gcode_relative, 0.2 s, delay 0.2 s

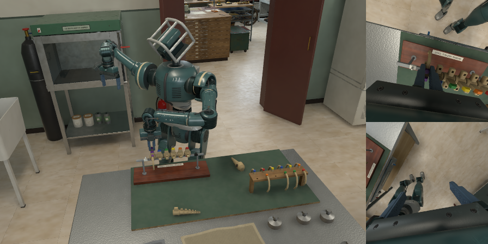R 288 -301 415, 0 0 -100, 0 -100 0, 110. L 446 93 180, -4 -4 -100, -64 76 -1, 11. Base. Camera 1482 947 1079, -74 -46 -49, -51 86 -3

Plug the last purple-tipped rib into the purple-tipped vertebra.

T2 G91 G1 X-0.4 Y0.0 Z-4.5 A0.0 B0.0 C0.0 S0.1
